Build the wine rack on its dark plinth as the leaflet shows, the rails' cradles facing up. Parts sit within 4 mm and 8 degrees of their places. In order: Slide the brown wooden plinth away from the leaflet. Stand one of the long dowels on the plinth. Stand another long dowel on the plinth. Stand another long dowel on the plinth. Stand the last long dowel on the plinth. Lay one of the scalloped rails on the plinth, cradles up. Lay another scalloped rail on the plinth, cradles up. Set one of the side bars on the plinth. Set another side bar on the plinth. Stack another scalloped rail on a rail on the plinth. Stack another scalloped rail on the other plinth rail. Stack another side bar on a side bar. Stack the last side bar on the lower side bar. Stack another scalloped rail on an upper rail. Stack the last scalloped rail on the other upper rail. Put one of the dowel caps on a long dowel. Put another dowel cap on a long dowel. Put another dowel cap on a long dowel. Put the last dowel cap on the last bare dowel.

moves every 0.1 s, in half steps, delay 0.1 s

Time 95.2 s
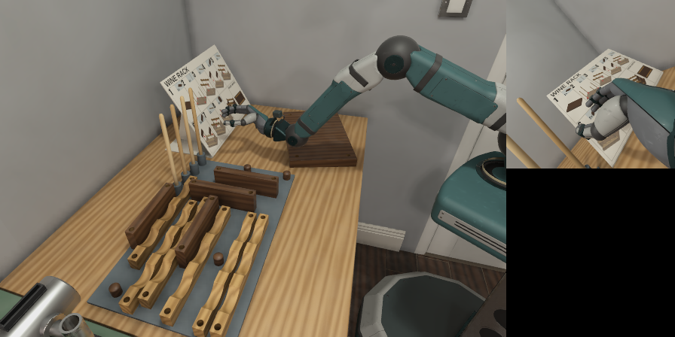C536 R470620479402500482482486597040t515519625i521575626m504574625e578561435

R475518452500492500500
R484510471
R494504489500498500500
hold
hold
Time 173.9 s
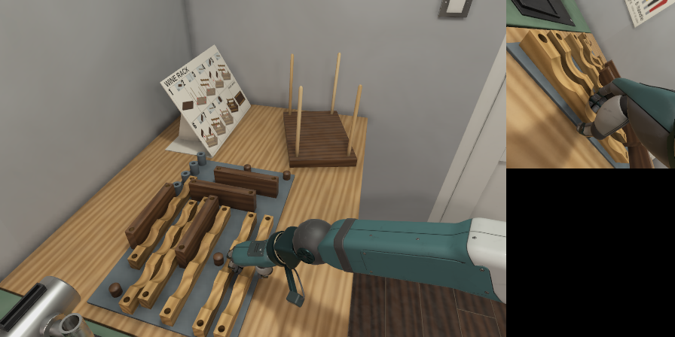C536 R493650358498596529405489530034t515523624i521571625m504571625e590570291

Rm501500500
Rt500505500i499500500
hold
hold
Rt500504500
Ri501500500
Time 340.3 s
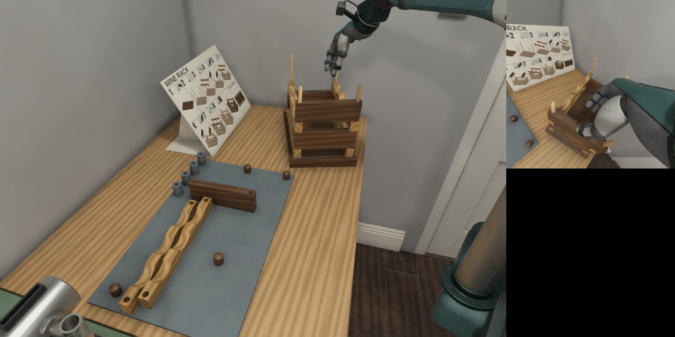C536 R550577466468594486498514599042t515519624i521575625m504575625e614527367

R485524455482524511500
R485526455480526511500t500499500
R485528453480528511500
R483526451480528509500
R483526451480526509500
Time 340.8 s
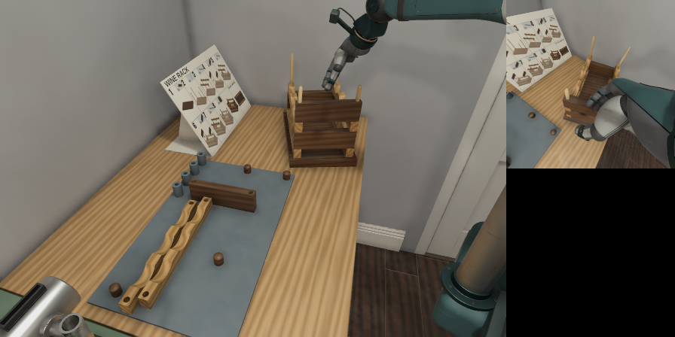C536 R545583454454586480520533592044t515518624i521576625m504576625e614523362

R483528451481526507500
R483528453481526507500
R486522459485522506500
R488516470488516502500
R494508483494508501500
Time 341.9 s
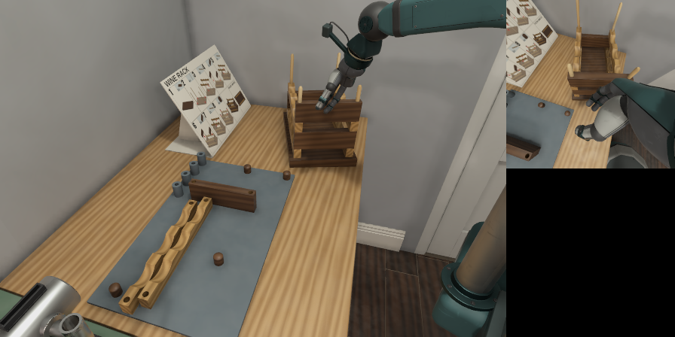C536 R541590442444580478538548579044t515518624i521576625m504576625e613521357

R498500498 B497500542
R496500497 B496500555
B495500563
B495500565
B496500561
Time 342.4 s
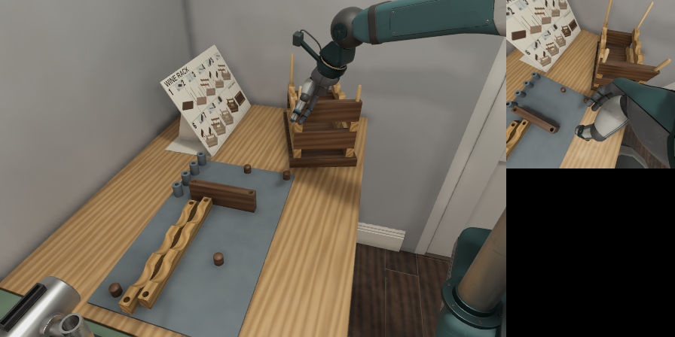C536 R516590421449580468522548585044t515518624i521576625m504576625e602521351

B496500552
B497500538
B498500521
R502498502
R504498503
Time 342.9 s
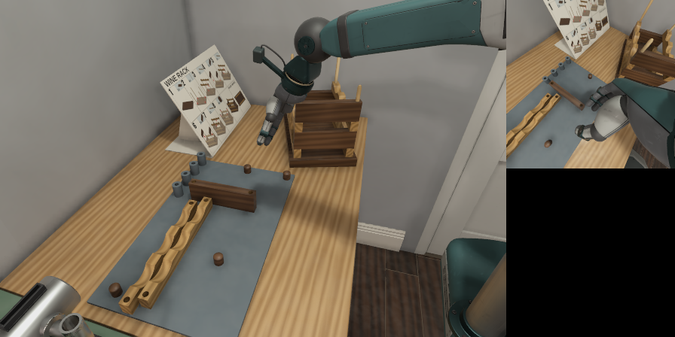C536 R500590402455580461509548587044t515518624i521576625m504576625e597521346

R502500500
hold
hold
R482522511
R464548523498500498500
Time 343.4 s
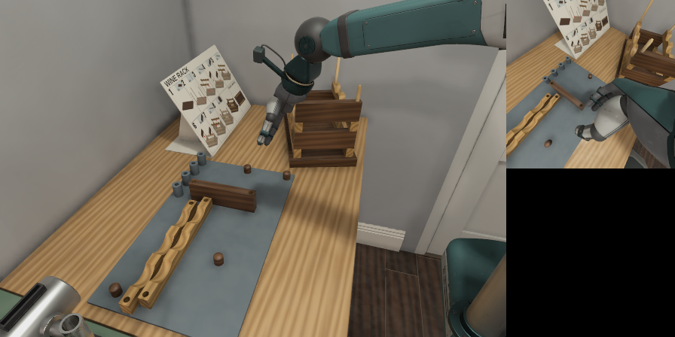C536 R500590403454580461510548587044t515518624i521576625m504576625e597521346

R447568532
R440578535498498498500
R440580537498498498500
R439582539498500498500
R437582539
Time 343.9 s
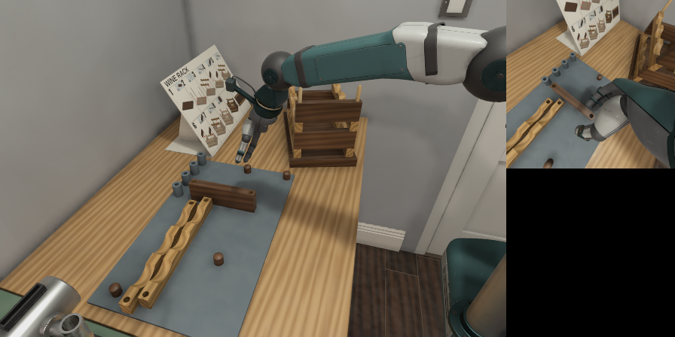C536 R484612413458581459510550586044t515518624i521576625m504576625e578540359

R440578537498500500500
R449566531498500498500
R462550523
R480526513
R495508505
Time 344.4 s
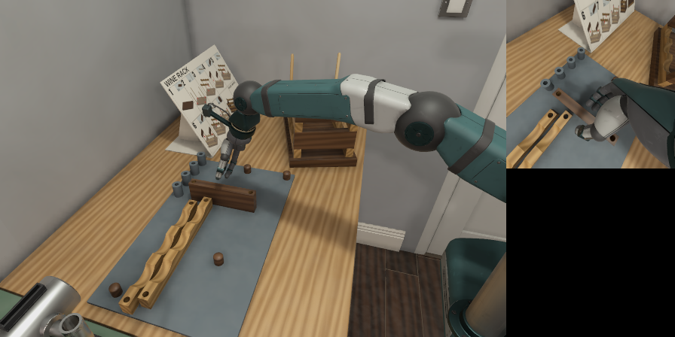C536 R473628420460581457511551586044t515518624i521576625m504576625e567562366

hold
hold
hold
hold
R498498500
hold
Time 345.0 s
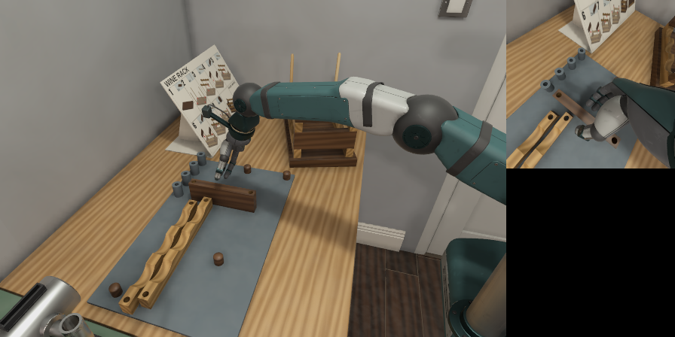C536 R472628420459581458511550586044t515518624i521576625m504576625e567563366

hold
hold
R500520500
R498542500
R498550500
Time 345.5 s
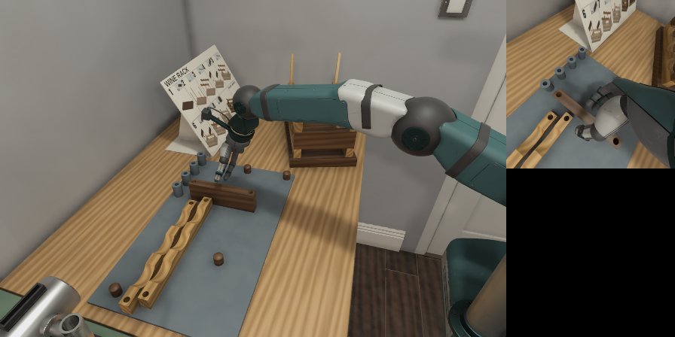C536 R472632420459581458511550586044t515518624i521576625m504576625e566565367

R500546500
R502542500
R502538500
R500524500
hold
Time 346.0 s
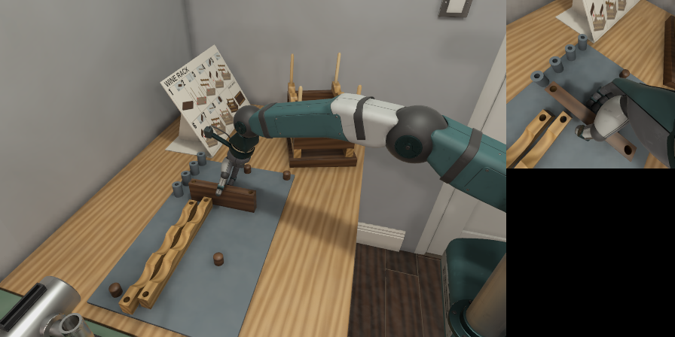C536 R472643420459581458511550586044t515518624i521576625m504576625e565569367

hold
Rt500505500i500496500m500495500
R502500500
Ri500496500m500495500
Rt500504500i500496500m500495500
Ri500496500m500495500
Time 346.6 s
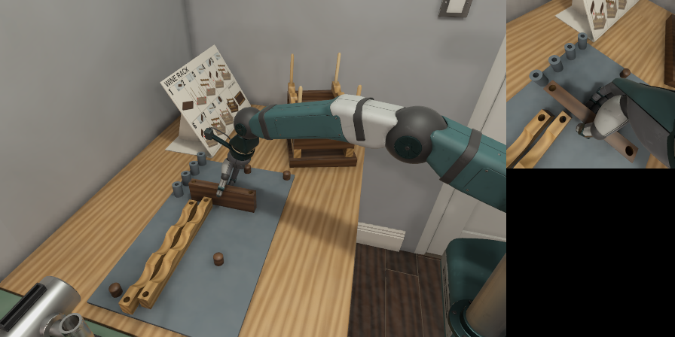C536 R472643420459581458511550586035t515522624i521572625m504572625e565569367

Rt499500500i500496500m500495500
Rt500498500i500496500m501500500
Ri500496500m500501500
Rt500502500i500501500m500499500
Rt500511498i500495499m500496499
Rt501520496i499490497m500493498
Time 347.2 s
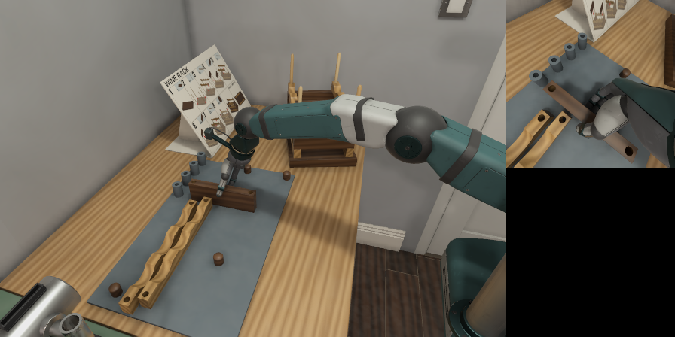C536 R472643420459581458511550586030t515523624i521568625m504568625e565569367

Rt502523494i499485496m500491497
Rt502517495i499487496m500492497
Rt502518494i500484495m500490497
R499500496
hold
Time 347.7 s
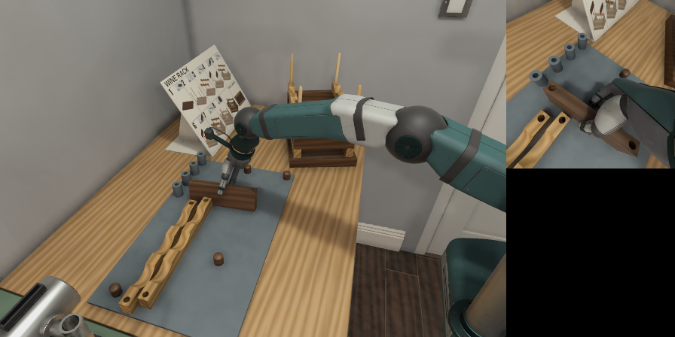C536 R472643420459581458511550586021t516529624i521564625m504565625e565569367

R498498498t501519494i499486495
hold
hold
R500474500
R501450504
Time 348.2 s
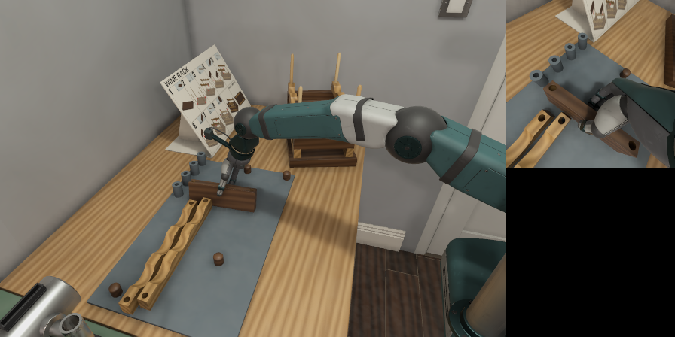C536 R472642420459581458511550586021t516528624i521564625m504564625e565569367

R503434507
R503432507
R501432506502498500500
R499434506504494501500
R499452504508484501500
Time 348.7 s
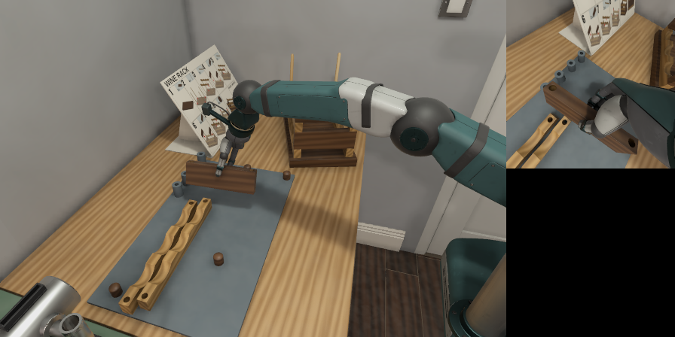C536 R472623422459581458509549587020t515529623i521563624m504564625e567565367

R500470500512476502500
R498482498516472502500
R498484498518470503500
R498484498518470503500
R498486498518472503500
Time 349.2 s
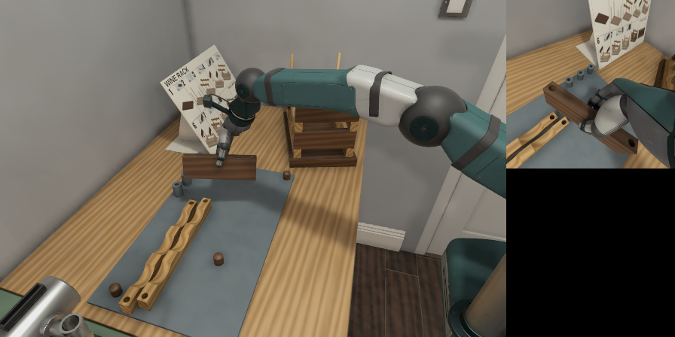C536 R472618422467586460488538592020t515529623i521563624m504564625e569559366

R498486498518472501500
R500486498518472501500
R500484498518472501500
R500484498518472501500
R498488498516478500500
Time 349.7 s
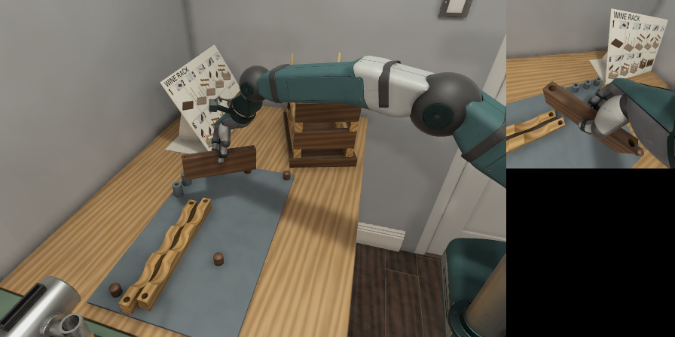C536 R472615422476592468463522590020t515529623i521563624m504563625e571553364

R498492498512484500500
hold
R502496500502498500500
hold
hold
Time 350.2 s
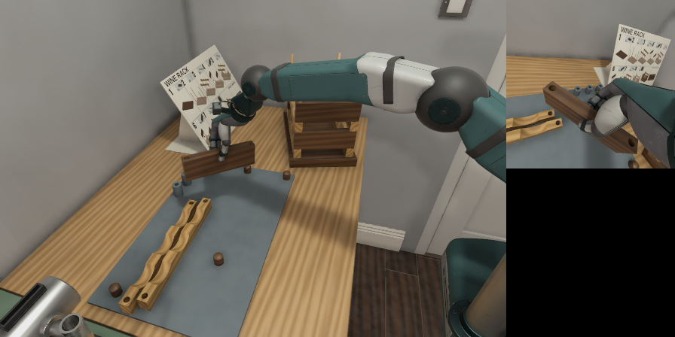C536 R472614422479594473453515587020t515529623i521563624m504563625e572551363

B501500502
B506500509
B515500524
R500500500 B526501540
R498500500 B536502553
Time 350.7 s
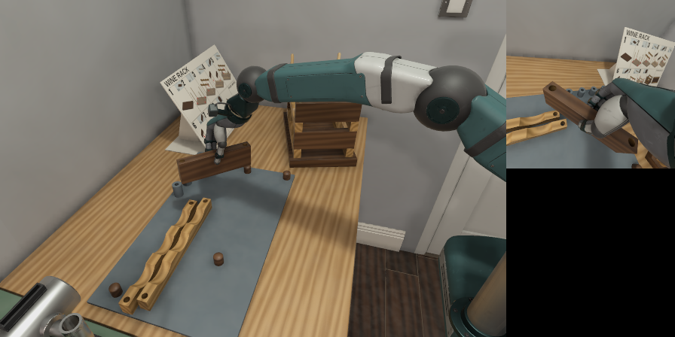C536 R467614417481594471448515584020t515529623i521563624m504563625e571551365

R498498498500498500500 B542502562
B544503566
B544503567
B542502562
B536502552
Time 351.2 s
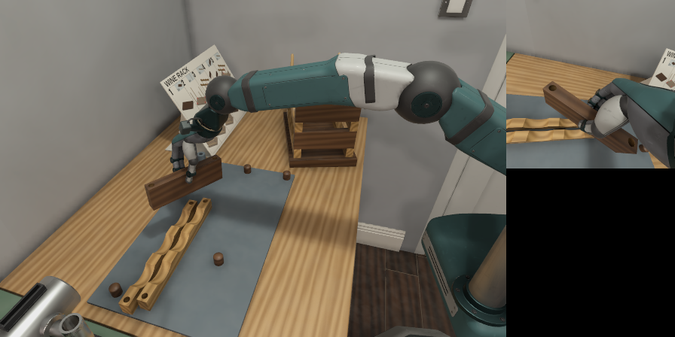C536 R452614399488594468430515570020t515529623i521563624m504563625e566551370

B527501541
R500498498 B516501525
B508500507
R502498502 B510500489
B521500471
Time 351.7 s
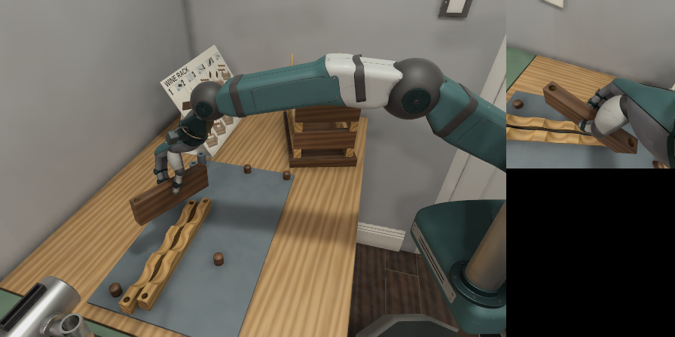C536 R447614392491594467424515563020t515529623i521563624m504563625e562551374

R503500509498502500500 B534499455
B545498442
R504498503 B551497435
R502496500 B553497433
B551497435
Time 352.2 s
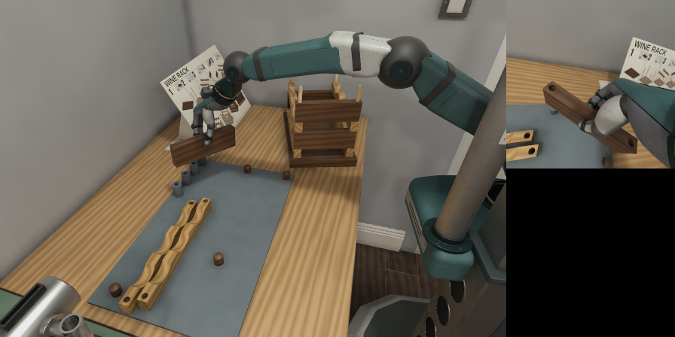C536 R462614449485594469438515577020t515529623i521563624m504563625e570551406

B545498443
B536498455
R499498494 B524499470
B510499488
R497498493
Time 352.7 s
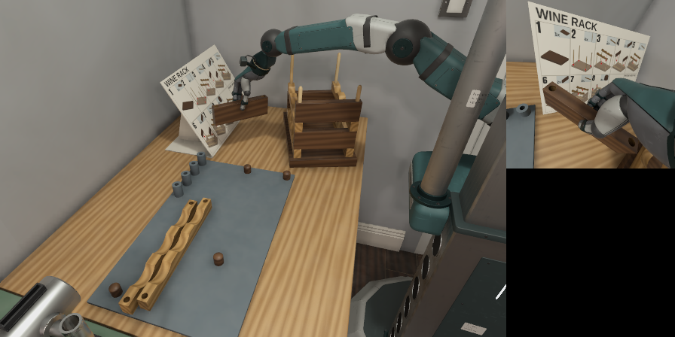C536 R484614497480594472452516586020t515529623i521563624m504563625e585551439

hold
hold
hold
hold
hold
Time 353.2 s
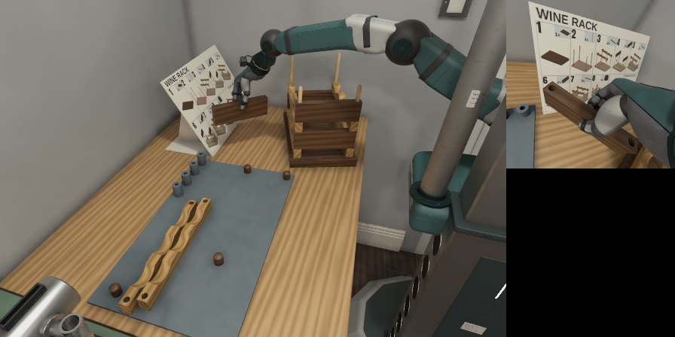C536 R483614495480594472451515586020t515529623i521563624m504563625e585551439

hold
R516478513500502500500 B500500500
R532458527500506500500
R547440539500508500500
R552432544500510500500
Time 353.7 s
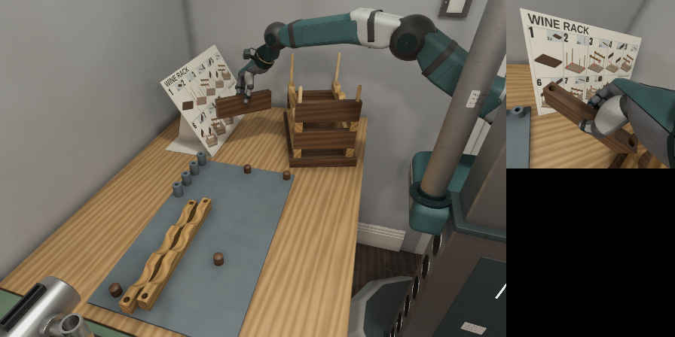C536 R489606500479594473455515588020t515529623i521563624m504563625e589547440

R554428547500510500500
R555428549500510498500
R555428549498510498500
R555428549500512500500
R559432549500512500500
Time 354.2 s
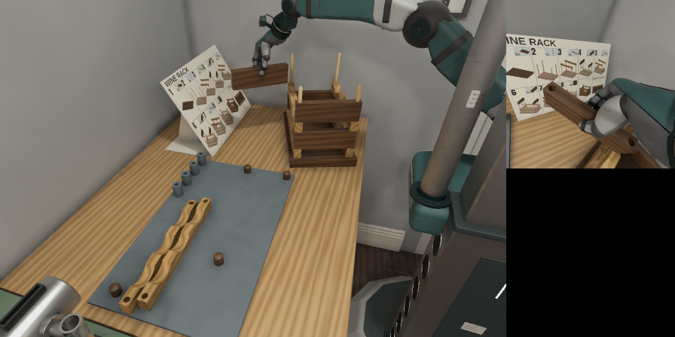C536 R502589512477594474463516592020t515529623i521563624m504563625e595542442

R563436550500512498500
R567444551500512498500
R573450550500512498500
R579458550500514498500
R583468551498516500500t500519494i500488496
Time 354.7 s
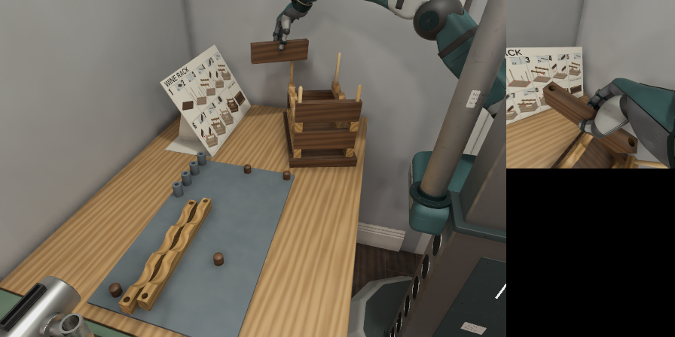C536 R519574526475594477474516595020t515529623i521563624m504563625e602539446

R586478549500516500500
R590484548500514498500
R592486548500514498500
R588492548500516500500
R573492539500514500500
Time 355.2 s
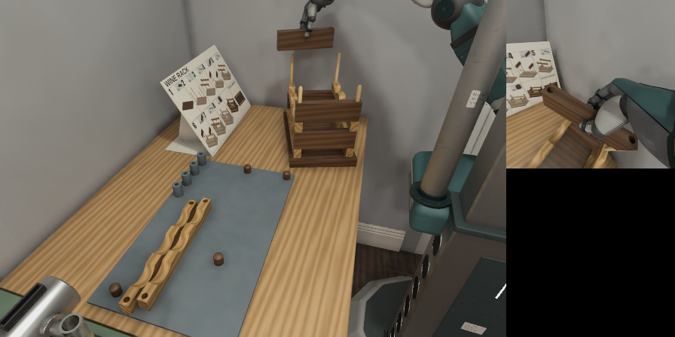C536 R542569539472594481488516598020t514529623i521563624m504564625e612534449

R556494529498510498500
R532496517
R511498506t503519494m501492496
hold
hold
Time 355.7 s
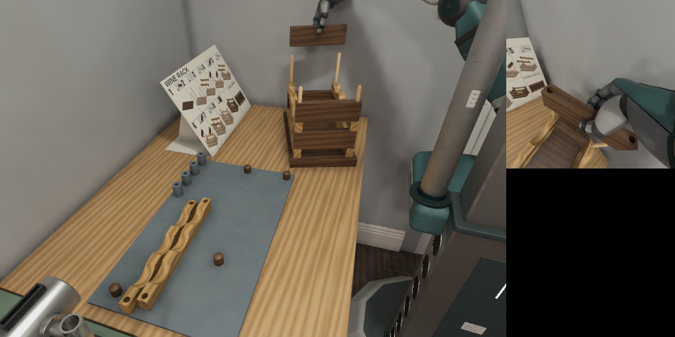C536 R552568544472594482494517598020t514529623i521563624m504563625e616534450

hold
hold
hold
R502500500
hold
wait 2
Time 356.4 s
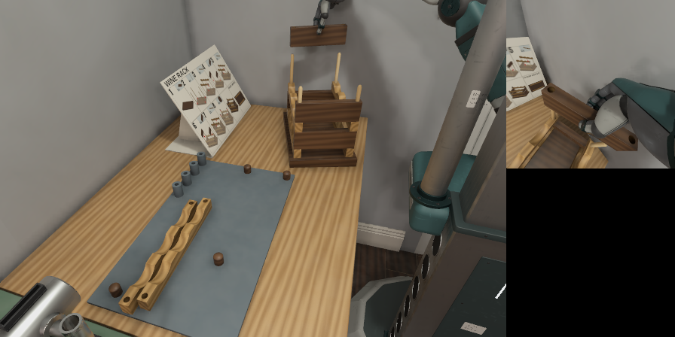C536 R552568544472594482494517598020t514529623i521563624m504563624e616534451

R502510500502502502500
R502520500501504504500
R502524498499506504500
R502522498499506504500
R502514500
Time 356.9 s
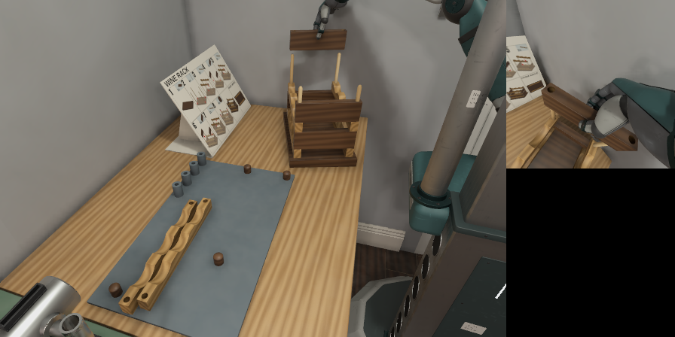C536 R552573544468593483498517599020t514529623i521563624m504563624e618531448

hold
Rt504519494m500492497
hold
hold
R502504500
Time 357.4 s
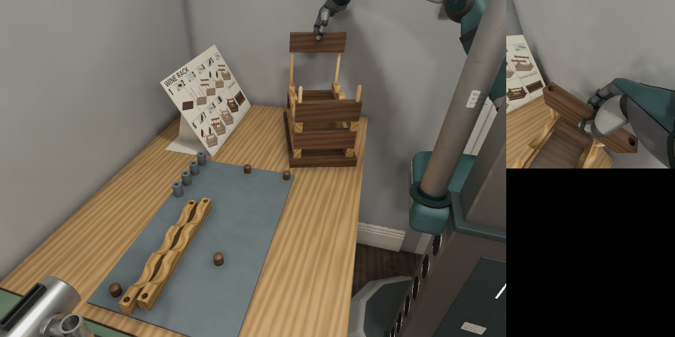C536 R552574544468593483498517599019t516529624i521563624m504563624e618531448

R500508500
R500510500
R500510500
R500510500
R500512500
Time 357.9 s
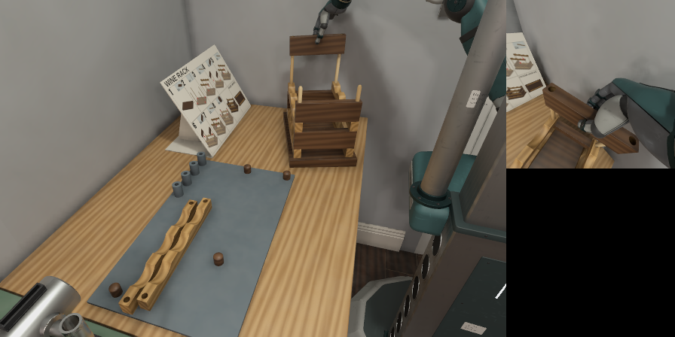C536 R552576545468593483498517599019t516529624i521563624m504563624e618531448

hold
R502502500
Rt500519494m501494498
hold
R500498500
